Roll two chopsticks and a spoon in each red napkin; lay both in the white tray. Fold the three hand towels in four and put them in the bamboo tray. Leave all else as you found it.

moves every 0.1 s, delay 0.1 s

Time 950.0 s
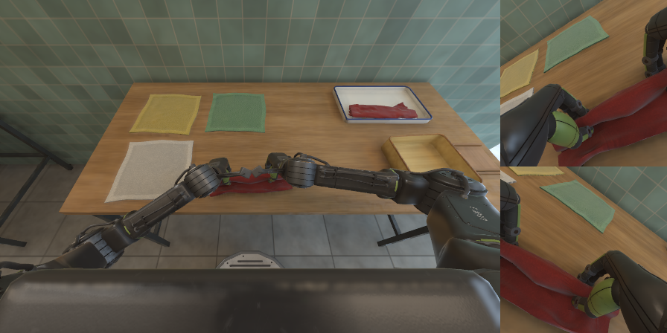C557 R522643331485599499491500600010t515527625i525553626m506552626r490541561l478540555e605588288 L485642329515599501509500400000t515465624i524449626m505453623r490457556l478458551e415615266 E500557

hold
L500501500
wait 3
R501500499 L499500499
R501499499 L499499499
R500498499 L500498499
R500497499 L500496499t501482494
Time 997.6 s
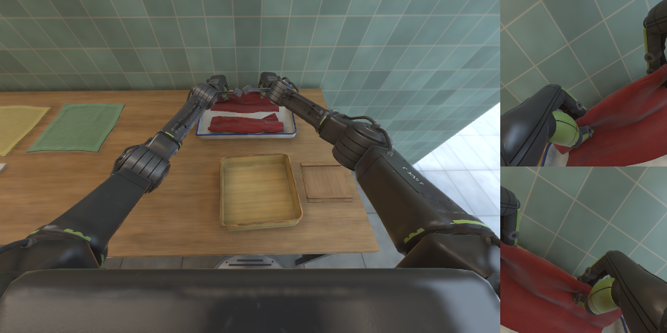C557 R518621419484588544499455589001t515532625i525551626m506547625r490543556l478542552e563577310 L480621420515588544501545411000t516465625i524450626m505455624r490457556l478458551e443589305 E500557

R500501492495500500500 L500501493495500501500
R501500491493500500500 L500500491493500500500
R500500490492500500500 L500500491492500500500
R500500491493500500500t501514497 L500500491493500500500
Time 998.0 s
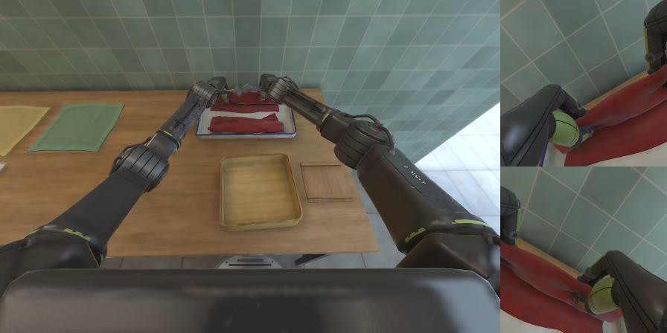C557 R518622416484592537499463593001t515532625i525551626m506547625r490543556l478542552e564576311 L480622417515592537501537407000t516465625i524450626m505455624r490457556l478458551e442589305 E500557

R500500491494500500500t500512497 L500500491494500500500
R500500491494500500500 L500501491494500500500
R501500491494499500500e500494502 L501500492494500500500
R501500492495499500500e500494502 L501499492495500500500
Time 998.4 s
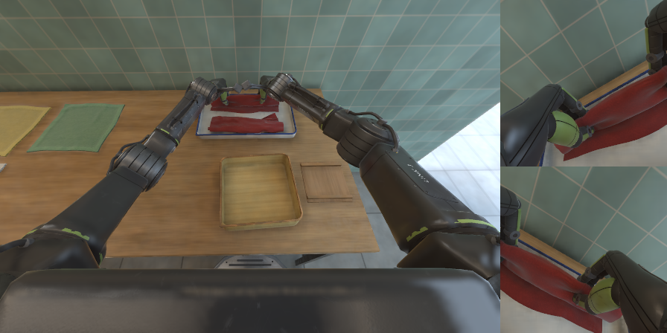C557 R518624412484595527499473596002t515532625i525551626m506547625r490543556l478542552e565574311 L480623413515595527501527404000t516465625i524450626m505455624r490457556l478458551e442588305 E500557

R501500492495500500500t501514496 L500499493495501500500
R500500492495500500500t501515495i497492497m500495497 L499501493495500500500
R500499492496500500500t501517495i497491497m500494497l500500499 L499499493496500500500
R500499494497500500500t501519494i497490496m499493496 L500499494497500500500
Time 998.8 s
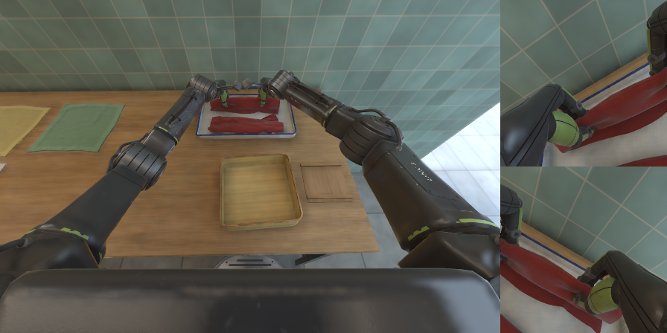C557 R518624410484597520499479598001t515532625i524551626m506546625r490543556l478542552e566573311 L480624411515597521501521402000t516465625i524450626m505455624r490457556l478458551e441588306 E500557

Rt501517495m499494497
Rt501519494m499494496
Rt501522493i496490496m499493496 Lt501482494
Rt502523492i496489496 Lt500488497i498507498m501502499
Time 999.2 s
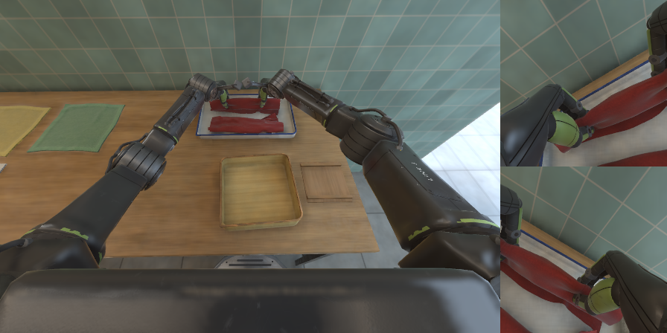C557 R518624409484597518499481598001t515531625i524550626m505545625r490543556l478542551e566573311 L480624410515597519501519402000t516465625i524451625m505455624r490457556l478458551e441588306 E500557

Li498506498
Lt500490497m501501499
Rt501520494i497491496m502495497 Lt500487496m500502498
Rt501514496i498493497m503497498 Lt500485495i497508497m500503498
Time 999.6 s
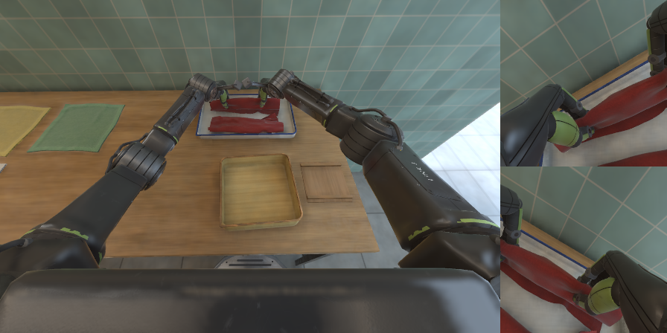C557 R518624409484597519499481598000t515532625i524550626m503545624r490543556l478542551e566573311 L480624410515597519501519402000t516466625i525450626m506454624r490457556l478458551e441588306 E500557

Rt501512497i498493498m502498499 Lt500484495m499504498
Lt500483494i497509496m499505497
Rl501500501 Lt501481494i496510496m499506497
Lt501480493i496510496
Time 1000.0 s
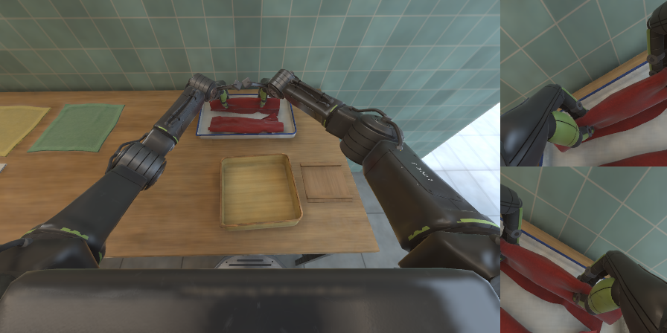C557 R518624409484597519499481598001t515533625i525551626m506546625r490543556l478542551e566573311 L480624410515597519501519402000t516465625i525451625m506454624r490457556l478458551e441588306 E500557

hold
R501499496499500499500 L500500497499501500500t500486496i498508497m499504498
R501500495497500499500 L500500495497501500500t500490497i499506498m500502499
R500500495496500500500 L499501495496500500500t500489497i499507498
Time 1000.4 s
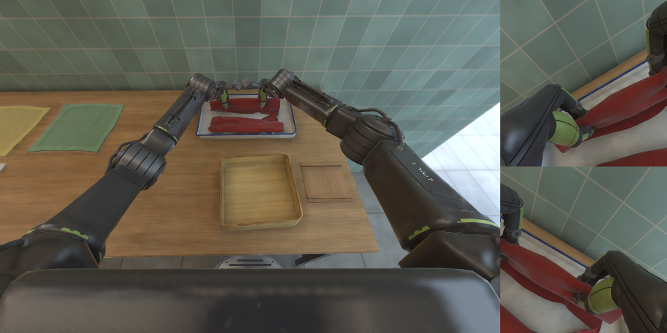C557 R518625408485597517499483599001t516533625i525551626m505546625r490543556l478542551e566573311 L480624409515597517501517401000t516465625i524450626m506454624r490457556l478458551e441587306 E500557

R500501494496500500500 L500501495496500500500t500487496i498508497m500503498
R500502494497500499500 L500502495497500500500t500485495m499504498
R501502495497500500500 L500502495497500500500t500487496m499503498
R501503495497500500500 L500503495497500500500t500485495m499504498
